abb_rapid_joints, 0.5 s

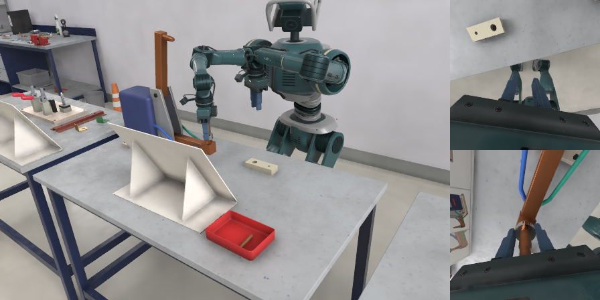R joints 101 6 -103 67 -75 84 -77, 524 5 132, 0 -1 -100, -69 -73 0, 39. L joints 109 27 -88 123 110 -89 83, 303 50 202, -1 -1 -100, -23 -97 1, 30. Torso joints 388. Base. Camera 1266 1132 710, -53 -73 -44, -79 61 -6
T_ROB_R: MoveAbsJ [101.0,5.5,-102.8,66.8,-75.4,84.1,-77.4], vmax, fine, tool0;
T_ROB_R: g_MoveTo 39.3;
T_ROB_L: MoveAbsJ [109.1,27.0,-88.3,123.2,110.2,-88.9,82.8], vmax, fine, tool0;
T_ROB_L: g_MoveTo 29.8;
Set_torso [387.6];
Set_base [0.0,0.0,0.0];

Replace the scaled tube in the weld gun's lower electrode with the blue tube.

T_ROB_R: MoveAbsJ [103.1,4.7,-106.7,66.9,-71.9,81.2,-21.3], vmax, fine, tool0;
T_ROB_R: g_MoveTo 29.7;
T_ROB_L: MoveAbsJ [108.9,27.1,-88.4,123.3,110.0,-88.8,82.8], vmax, fine, tool0;
Set_torso [389.0];
Set_base [0.1,0.0,0.0];
